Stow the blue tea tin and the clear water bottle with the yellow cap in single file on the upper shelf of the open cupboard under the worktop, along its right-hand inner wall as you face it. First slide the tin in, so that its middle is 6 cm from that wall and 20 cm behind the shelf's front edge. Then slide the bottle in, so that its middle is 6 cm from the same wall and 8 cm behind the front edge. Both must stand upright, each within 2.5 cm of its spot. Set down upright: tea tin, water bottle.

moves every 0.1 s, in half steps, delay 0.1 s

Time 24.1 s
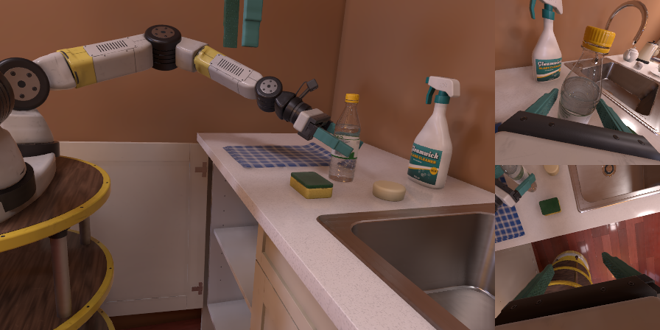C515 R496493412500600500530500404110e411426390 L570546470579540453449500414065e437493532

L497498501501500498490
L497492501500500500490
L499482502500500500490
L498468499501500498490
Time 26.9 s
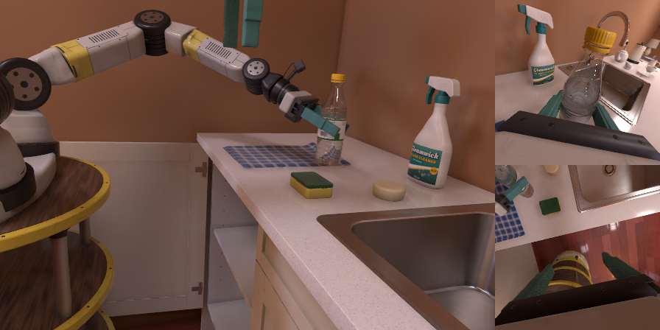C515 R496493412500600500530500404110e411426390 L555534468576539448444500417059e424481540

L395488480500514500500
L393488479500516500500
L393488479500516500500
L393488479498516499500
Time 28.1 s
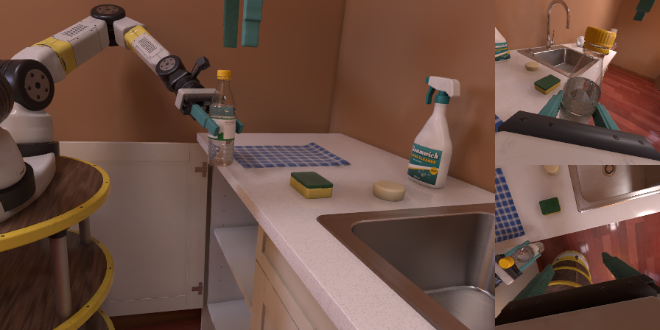C515 R496493412500600500530500404110e411426390 L488541456561539431425500434059e388481560

L460592490500494500500
L472596492499492502500
L481598497501490503500
L489600499502488501500
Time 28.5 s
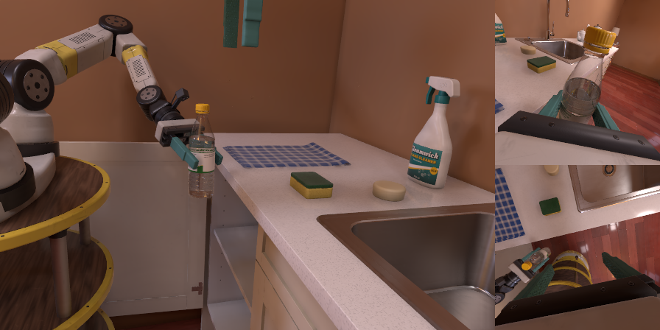C515 R496493412500600500530500404110e411426390 L481562455564538433428500431059e396491561

L495600502502488501500
L500600504502486501500
L505600507502482501500
L511600508501478503500
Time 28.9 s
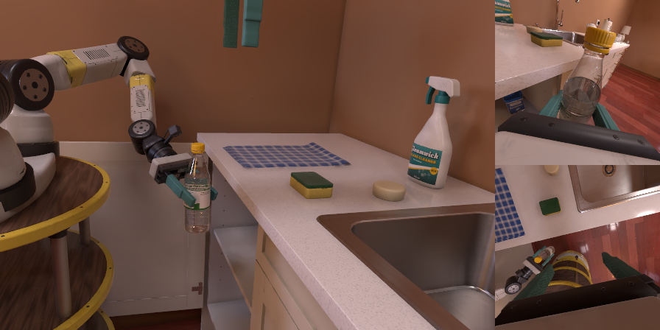C515 R496493412500600500530500405110e411426390 L480582455570538439434500425059e404505562

L520598513501476503500
L531594519502474501500
L541588524500470500500
L551582527500468500500
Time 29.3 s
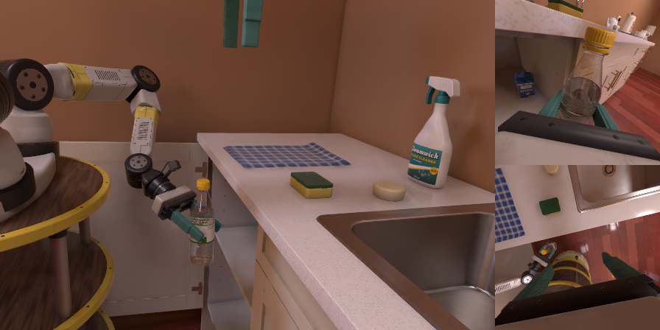C515 R496493412500600500530500404110e411426390 L486605458579539453449500414059e413527559

L562576529502468501500
L571568529502468501500
L577558530499470502500
L581552530499470502500
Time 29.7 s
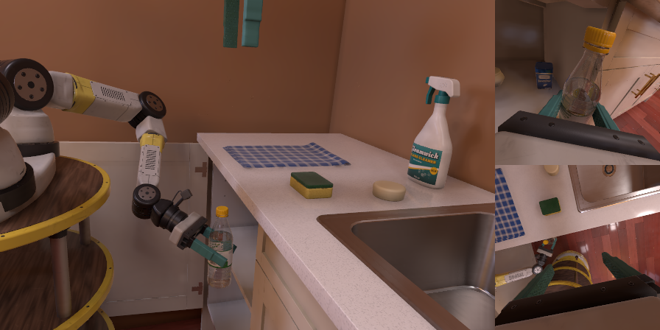C515 R496493412500600500530500404110e411426390 L501625465589539476474500403059e421549549

L588546531500470500500
L588540531500470500500
L581536530500474500500
L574530526500478500500
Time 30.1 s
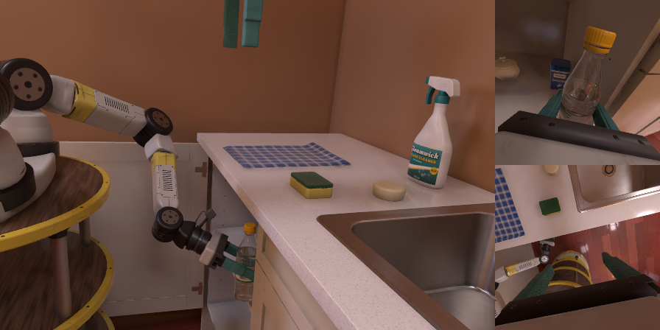C515 R496493412500600500530500404110e411426390 L518635471592540494494500400059e427556540

L564520521498484499500
L551510514498492499500
L540506510
L536500510
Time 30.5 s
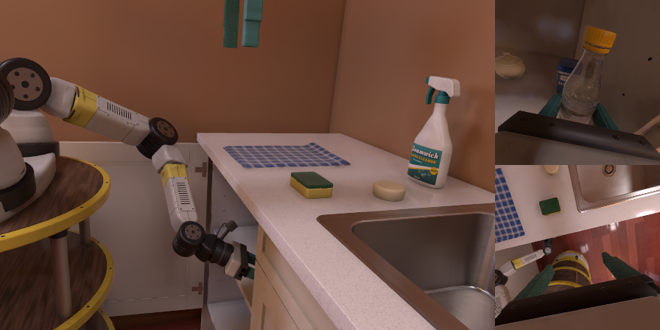C515 R496493412500600500530500404110e411426390 L533642475592539505506500400059e433561531

L532500508
L526500507
L513502505
hold
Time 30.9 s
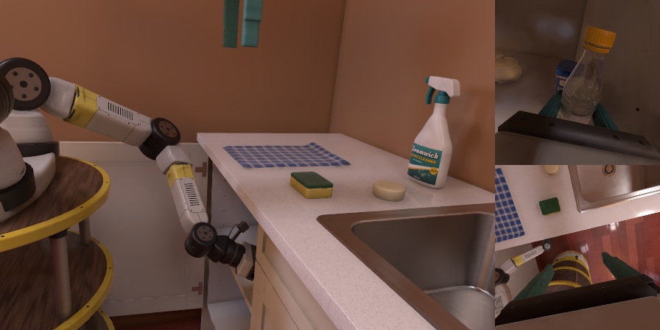C515 R496493411500600500530500404110e411426390 L540642477592540505506500400059e436560528

hold
hold
L498502499500500500518
hold
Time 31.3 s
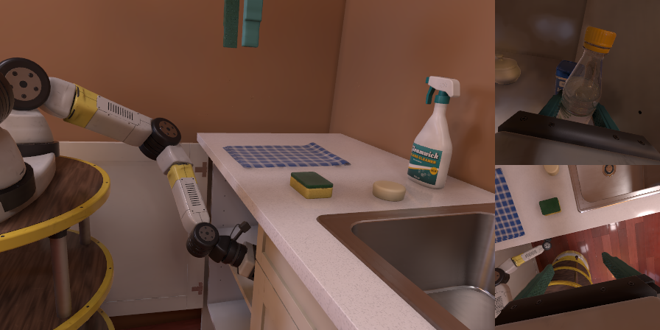C515 R496493412500600500530500404110e411426390 L540642477592539505506500400059e436561528

hold
hold
L496498500
L482498499
